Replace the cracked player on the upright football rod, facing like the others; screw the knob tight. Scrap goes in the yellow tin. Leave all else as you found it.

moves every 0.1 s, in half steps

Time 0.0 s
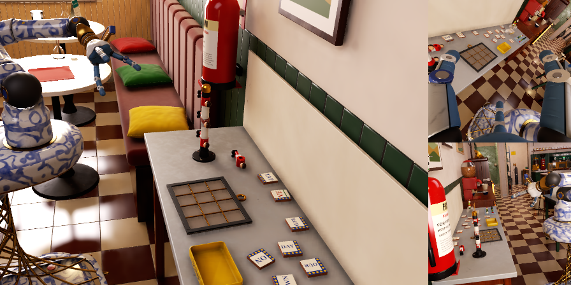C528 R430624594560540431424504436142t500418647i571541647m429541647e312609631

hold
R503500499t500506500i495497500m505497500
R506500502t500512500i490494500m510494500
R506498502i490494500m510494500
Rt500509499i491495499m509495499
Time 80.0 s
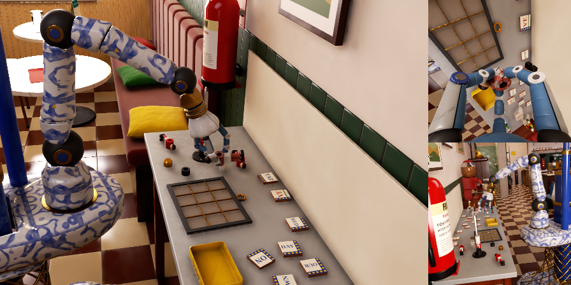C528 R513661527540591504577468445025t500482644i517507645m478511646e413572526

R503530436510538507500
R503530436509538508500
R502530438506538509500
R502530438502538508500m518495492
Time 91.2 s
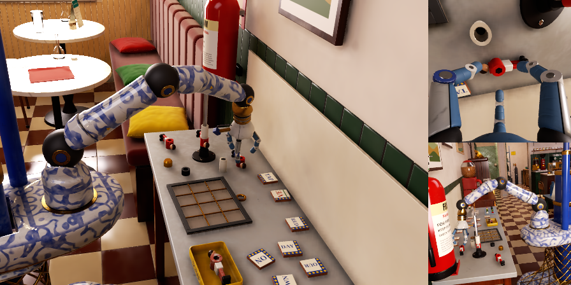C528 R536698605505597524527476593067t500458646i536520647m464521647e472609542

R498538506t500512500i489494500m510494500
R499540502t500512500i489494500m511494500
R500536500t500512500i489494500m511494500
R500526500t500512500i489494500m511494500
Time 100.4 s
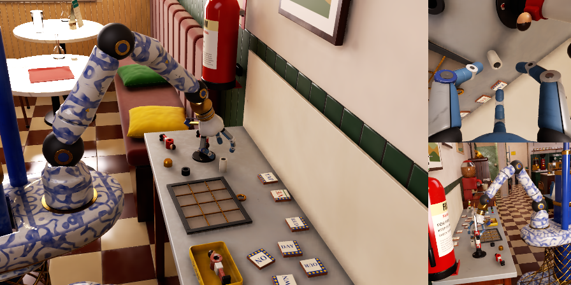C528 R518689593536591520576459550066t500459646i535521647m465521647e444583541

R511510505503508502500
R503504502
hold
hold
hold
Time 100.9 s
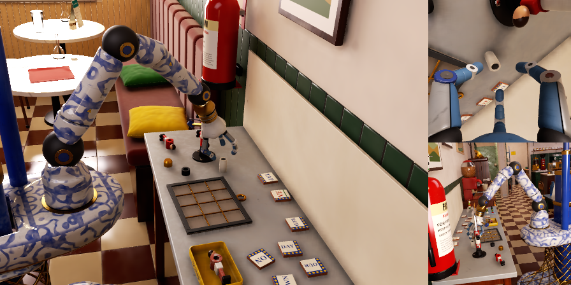C528 R519690594535591521579459546066t500459646i535521647m465521647e446584542

hold
R500514500t500502500i498499500m502499500
R502532501t500508500i493496500m507496500
R502546501t500512500i490494500m510494500
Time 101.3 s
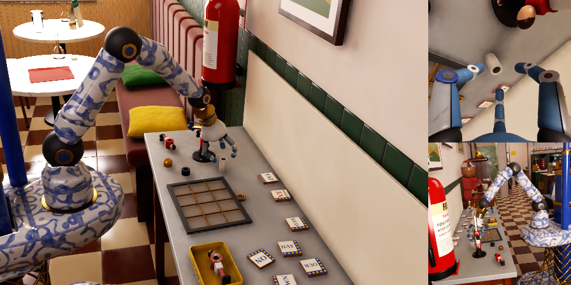C528 R520695594535591521579459546058t500463646i532519647m468519647e447585543

R500548500t500512500i490494500m510494500
R500540500t500512500i490494500m510494500
R500530500t500512500i490494500m510494500
R500516500t500512500i490494500m510494500
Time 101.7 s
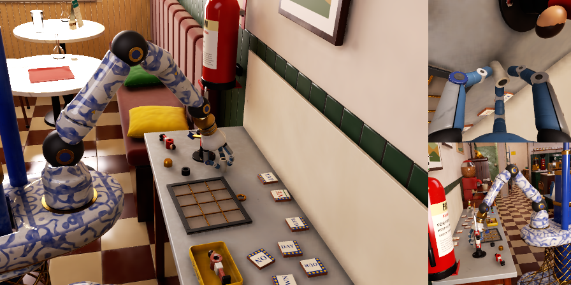C528 R520702594535591521579459546030t500478647i520512647m480512647e451588546

R500506500t500502499i497498499m503498499
Rt500504498i493496497m507496497
Rt500508496i488493494m512493494
Rt500510496i487493493m514493493
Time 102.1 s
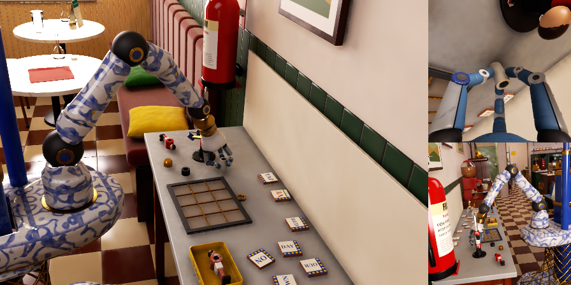C528 R520703594535591521578459547023t500481646i518510646m482510646e451589546

hold
hold
R500476500
R500454500
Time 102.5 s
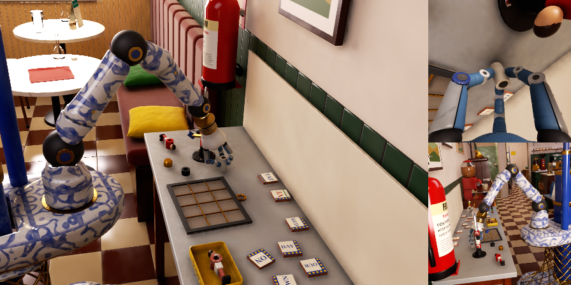C528 R520700594535591521578459546023t500482646i517509645m483509646e450588546

R497432501
R492420504500498500500
R487406508501496498500
R481398514504492498500
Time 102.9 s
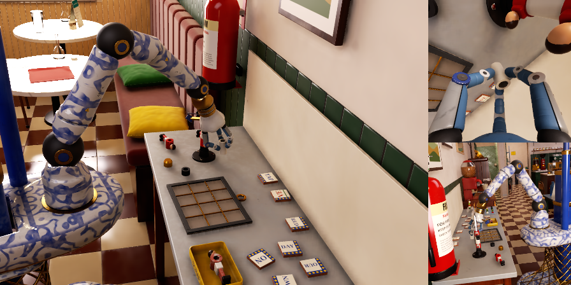C528 R518682595536591522577458548023t500482646i517509645m483509646e443582541

R477394516503490495500
R476392517503490495500
R475392519503490495500
R476392520503490495500
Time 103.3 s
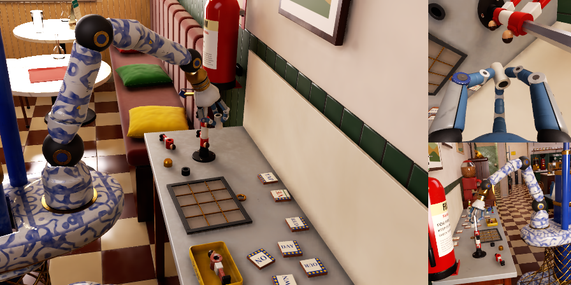C528 R513660599538589527572454552023t500482646i517509645m483509646e430576536

R476392517501492496500
R476392517501492496500i487495495
R474394523499490497500
R474400531498490499500
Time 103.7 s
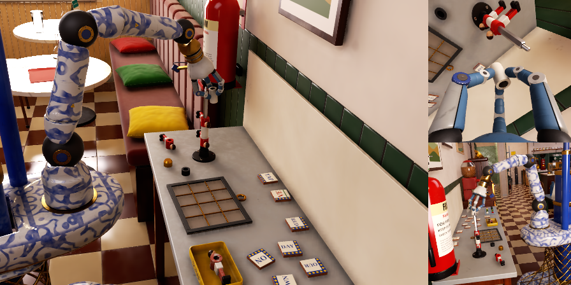C528 R507637604539588529567452557023t500482646i517509646m483509646e421574534

R474424552496490502500
R474452572495492507500
R478474570494494508500
R485486550495496507500e541514521
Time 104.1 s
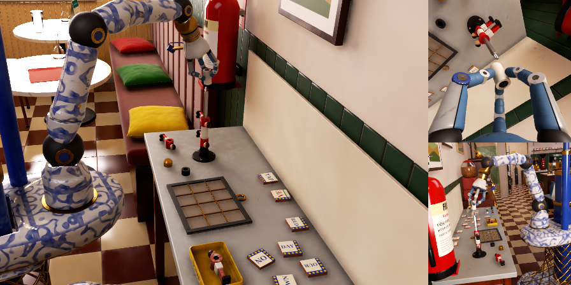C528 R502628616533590528566457562023t500482646i517509646m483509646e426575538

R492494526
R499498509501498503500
hold
hold
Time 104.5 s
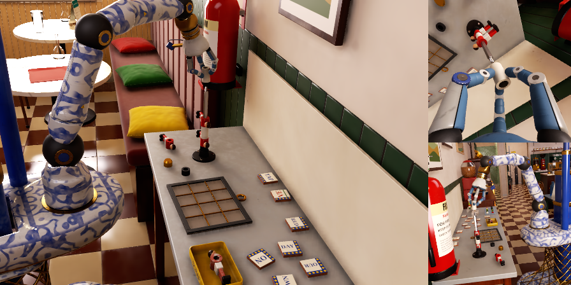C528 R501627619531591528566458563023t500482646i517509646m483509646e429577539

hold
hold
R504510501497500505500
R507520500495500511500
R506530502495500511500
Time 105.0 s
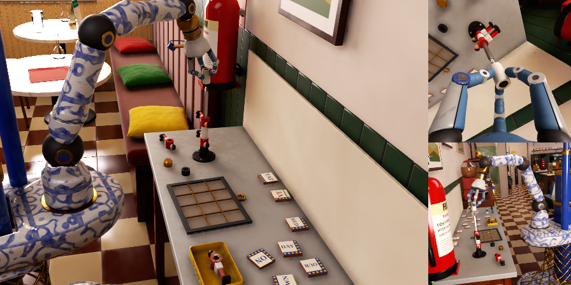C528 R502629619528592526567462563023t500482646i517509646m483509646e432578541

R503532502498500506500
R500532500
R501530498499500502500
R498528499
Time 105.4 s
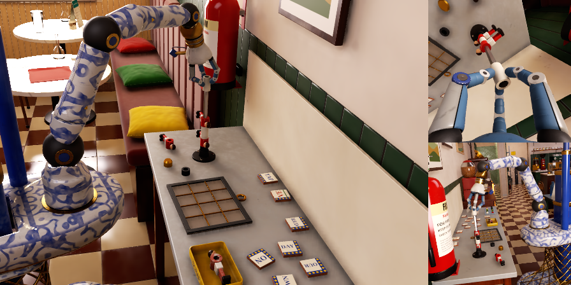C528 R502636619525594525568465564023t500482646i517509646m483509646e434579541

R500530500
R500542500
R500554500
R500564500
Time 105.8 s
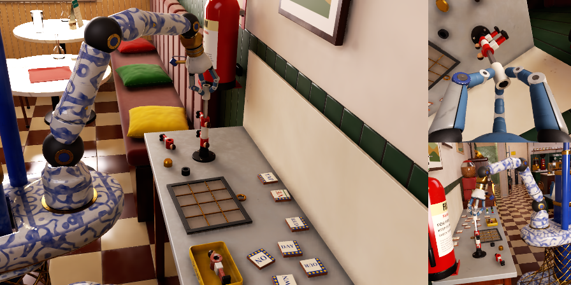C528 R502645619525594524568465564023t500482646i517509646m483509646e435579541

R500564500
R500562500
R500558500
R500544500
